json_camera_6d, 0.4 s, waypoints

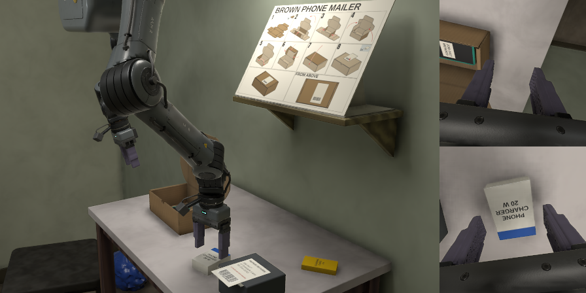R -22 268 1194, 0 97 26, -72 -18 67, 79. L -306 55 1577, 26 92 30, -51 -14 85, 50. Base. Camera 616, 0 -97 -25
{"right": {"position": [-0.022, 0.268, 1.194], "rotation": [-0.691, 0.184, -0.699, -0.723, -0.178, 0.668], "gripper": 0.079}, "left": {"position": [-0.306, 0.055, 1.577], "rotation": [-0.819, 0.376, -0.432, -0.511, -0.137, 0.849], "gripper": 0.050}, "base": [0.000, 0.000, 0.000]}

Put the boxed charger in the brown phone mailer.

{"right": {"position": [-0.023, 0.299, 1.203], "rotation": [-0.691, 0.184, -0.699, -0.723, -0.177, 0.667], "gripper": 0.076}, "left": {"position": [-0.306, 0.055, 1.577], "rotation": [-0.819, 0.376, -0.432, -0.511, -0.137, 0.849], "gripper": 0.050}, "base": [0.000, 0.000, 0.000]}
